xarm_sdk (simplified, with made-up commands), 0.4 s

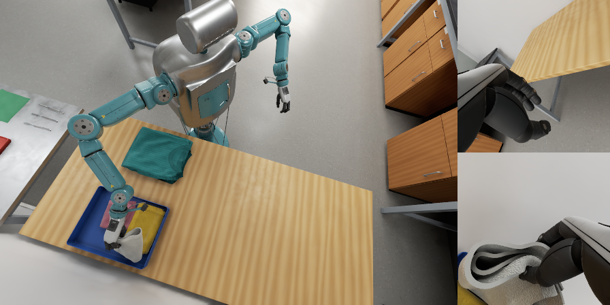R 418 -742 1006, 25 -37 -89, 49 -75 45, 9, tips 15 33 125, 22 58 126, 4 57 126. L 372 318 992, 17 -5 -98, -95 26 -18, 28, tips 15 -25 124, 21 -69 125, 4 -69 125. Base. Camera 618 -388 1887, -23 29 -93, 64 76 7
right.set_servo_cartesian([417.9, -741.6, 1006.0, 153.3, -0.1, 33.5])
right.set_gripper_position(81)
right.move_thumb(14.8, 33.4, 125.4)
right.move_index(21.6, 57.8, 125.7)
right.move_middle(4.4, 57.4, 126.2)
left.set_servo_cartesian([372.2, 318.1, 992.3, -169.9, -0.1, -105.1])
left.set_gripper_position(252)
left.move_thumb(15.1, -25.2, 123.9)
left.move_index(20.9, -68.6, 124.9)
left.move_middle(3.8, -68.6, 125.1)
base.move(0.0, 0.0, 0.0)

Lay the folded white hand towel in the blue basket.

right.set_servo_cartesian([402.7, -723.1, 994.9, 151.6, -0.2, 33.5])
right.set_gripper_position(0)
right.move_thumb(15.4, 37.5, 124.5)
right.move_index(21.4, 55.1, 124.8)
right.move_middle(4.6, 55.6, 124.9)
left.set_servo_cartesian([372.2, 318.2, 992.3, -169.9, -0.1, -105.1])
left.set_gripper_position(253)
left.move_thumb(15.2, -25.1, 123.9)
left.move_index(20.9, -68.6, 124.2)
left.move_middle(3.9, -69.1, 125.1)
